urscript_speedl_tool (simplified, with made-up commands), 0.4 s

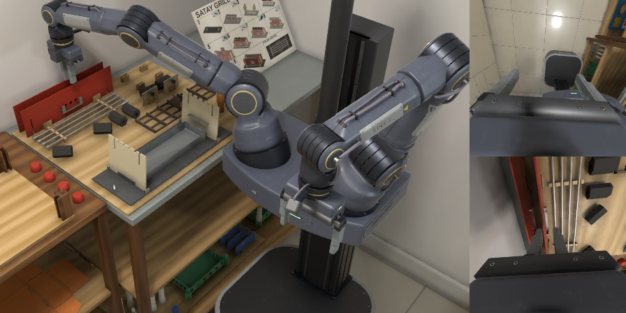R -500 1033 1598, 1 100 0, 76 -1 -64, 20. L 167 902 833, 0 100 0, -77 0 64, 110. Base. Camera 1178, 1 64 76, 100 -2 0

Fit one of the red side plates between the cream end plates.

right: speedl(in_tool([-0.017, -0.017, 0.085, 0.00, 0.00, 0.00]), a=5)
right: rq_move(209)
left: speedl(in_tool([0.000, 0.000, 0.000, 0.00, 0.00, 0.00]), a=5)
left: rq_move(0)
set_base([0.000, 0.000, 0.000])
